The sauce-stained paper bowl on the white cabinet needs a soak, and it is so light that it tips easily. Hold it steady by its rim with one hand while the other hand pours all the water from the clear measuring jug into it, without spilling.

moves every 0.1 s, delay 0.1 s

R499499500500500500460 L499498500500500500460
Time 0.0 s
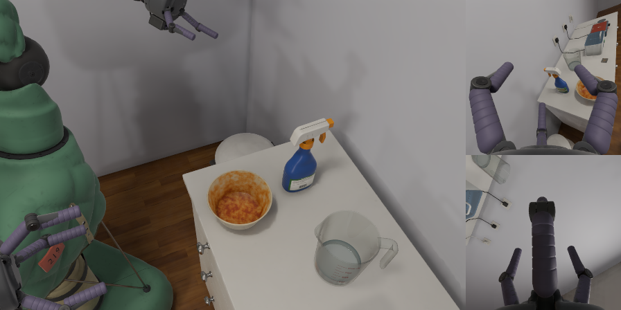C552 R457615309588511546460465585102e345546302 L491621433581515444443499418102e404541434

R499500501499499500460 L500499499500500501460
R500502504498498501460 L501500498501500502460
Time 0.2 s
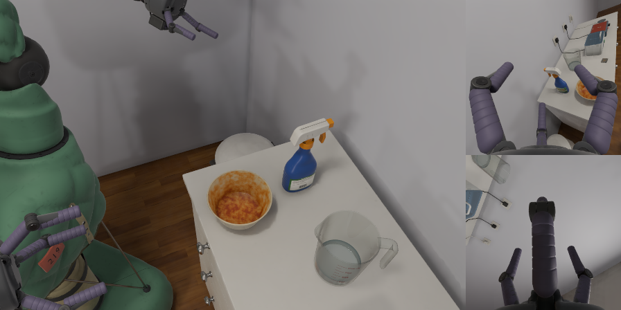C552 R457615309588511546460465585102e345546302 L491621433581515444443499418102e404541434

R501506508494497503500 L505501494501500504500
R502511513491495505500 L509502491502501507460
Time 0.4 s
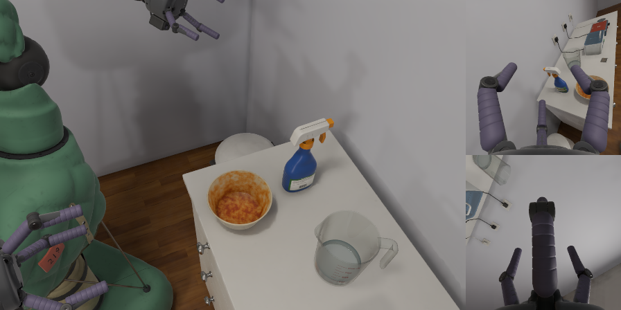C552 R457617310587514547459467585091e345546301 L492622432581518444443498418076e403541433

R503516518487492506460 L513504487502501509468
R504520522485489507470 L515505485503501511500
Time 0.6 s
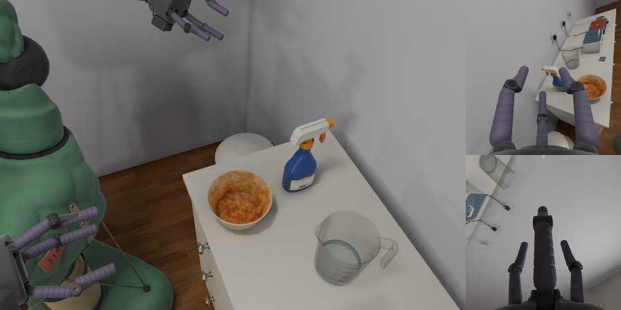C552 R457619312585519549457470585064e345546301 L494622431580521443443497418050e403541433

R505521524484488508500 L517507483503501513500
R505522524484487508500 L518507483504502514500
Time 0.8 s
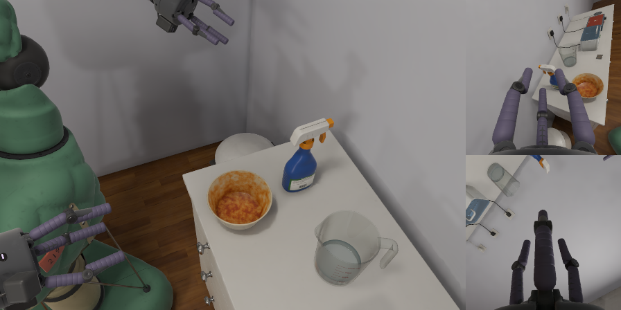C552 R458623316580528553452477585062e347546300 L497624428578528443443494418044e402540433

R505522524484487507500 L518507483504502514500
R505523524484486507500 L517507483503502513500
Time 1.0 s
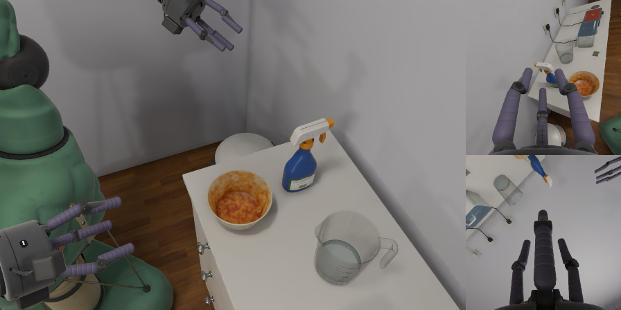C552 R460627320574537556447483583062e349546299 L501625425574536443442491419044e401540434

R505523524484486506500 L518507482503502513500
R505522523484485505500 L518507481503502513500
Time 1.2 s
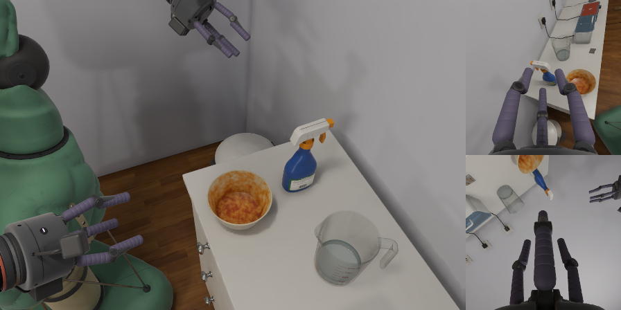C552 R461631325567546558440488579054e353546297 L504627421570543443442487420044e401540435

R505522524485485505500 L519507481504502513500
R505522523485484504500 L518507481504502513500
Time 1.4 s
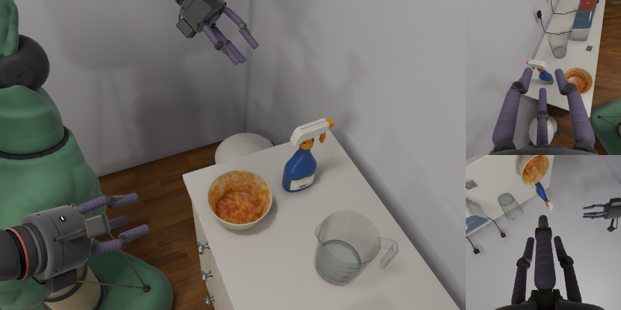C552 R462636329560554559433494574044e358546296 L508629418565550443442484420044e403540437

R505522523485484503500 L519507481504503512500
R505523522484484502500 L520508480504503512500
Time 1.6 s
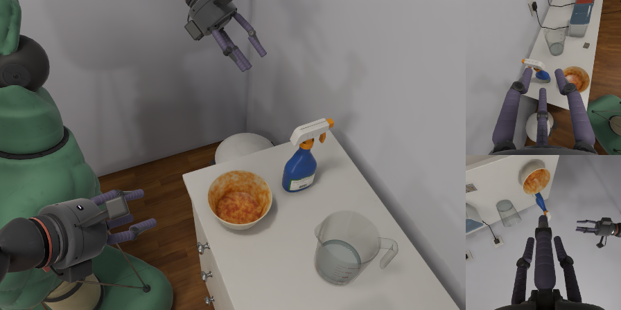C552 R463640334553561559426499567044e363546295 L511630414560557443442481420044e406541439

R505522522484485501500 L521509479504503512500
R505522522485484501500 L522509478504503512500
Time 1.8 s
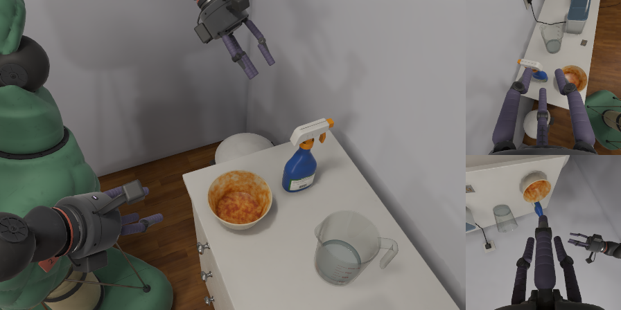C552 R465645338546568558419504559044e369546295 L515632410554563444442479421044e411542440

R506522521485484500500 L522509478504503512500
R506522520485484499500 L523509477505503512500
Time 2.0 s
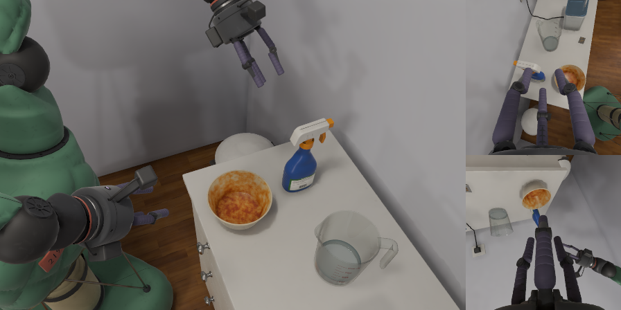C552 R466649342539574555414509550044e375546296 L520634407547568445442477422044e417543441

R506522520485484498500 L524510476505504512500
R506521520485485497500 L524511475505504511500
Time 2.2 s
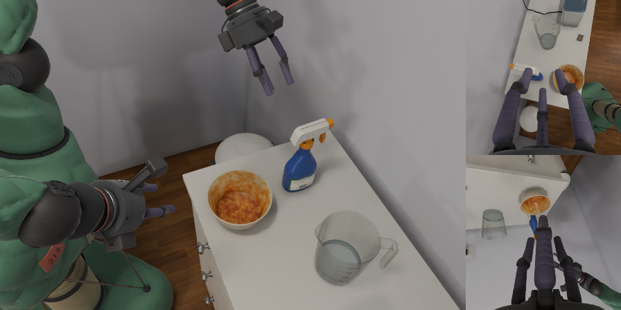C552 R467653345534579551409514540044e381547298 L524636402541574446442475422044e423544441

R506521519485485496500 L525511475505504510500
R506520518484485496500 L524512475505504509500
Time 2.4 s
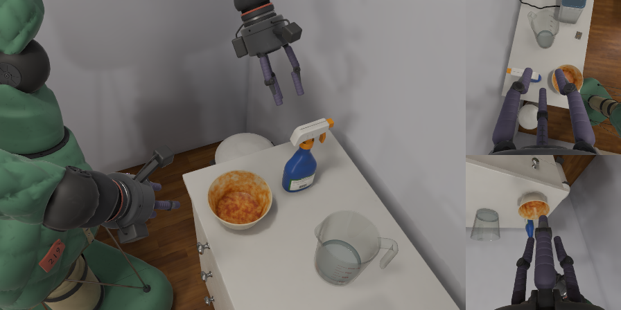C552 R469658349531583547406518529044e387548300 L529639398533578447442473423044e431547439

R507520518484485495500 L524512475505504509500
R507520518484486494500 L524512475506504508500
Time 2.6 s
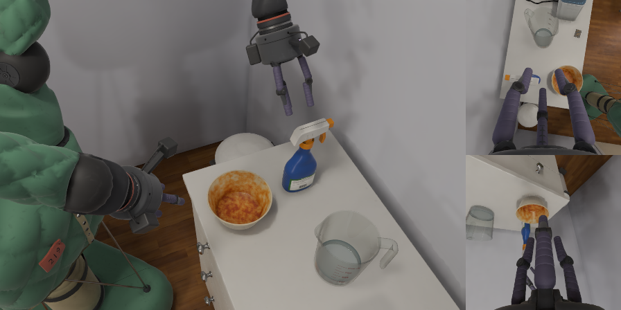C552 R470662353529587541404523518044e392548303 L534641393527582449442472424044e439549437

R507521517484486494500 L525512475506504506500
R507520516484486494500 L524513475506504505500
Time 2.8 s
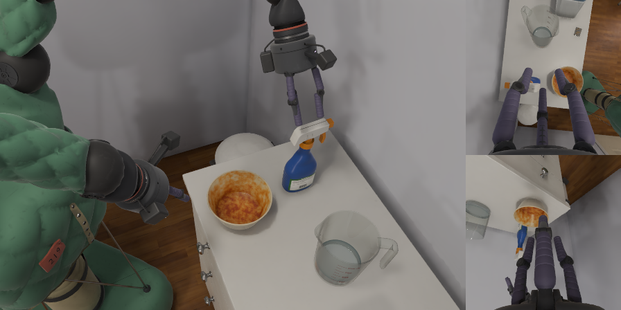C552 R472666356528589535404528507044e397549307 L538644389521585452441472424044e446553435

R508520515484487493500 L524513475506503504500
R507520515483487493500 L524514476506503504500
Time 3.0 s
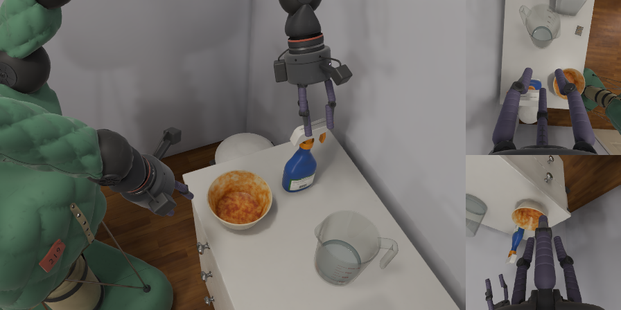C552 R473670359529592528405531495044e401550312 L543647384517587454440473425044e453556431

R508520514483487492500 L524514476507504503500
R508519514483488492500 L524515476507504502500
